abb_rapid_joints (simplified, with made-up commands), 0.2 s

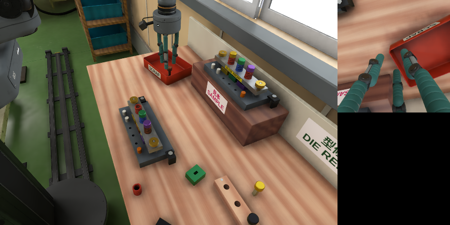R joints -28 20 55 82 -13 49 -33, 637 135 115, 1 0 -100, -48 88 -1, 42. Torso joints 865. Base. Camera 336 -571 580, 28 65 -70, 92 -39 1
MoveAbsJ [-27.9,19.8,55.2,82.1,-13.2,49.2,-33.0], v10, fine, tool0;
g_MoveTo 41.9;
Set_torso [864.9];
Set_base [0.0,0.0,0.0];

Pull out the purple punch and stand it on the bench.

MoveAbsJ [-29.3,27.5,49.3,93.0,-11.7,43.7,-37.6], v300, fine, tool0;
Set_base [0.0,0.1,0.0];
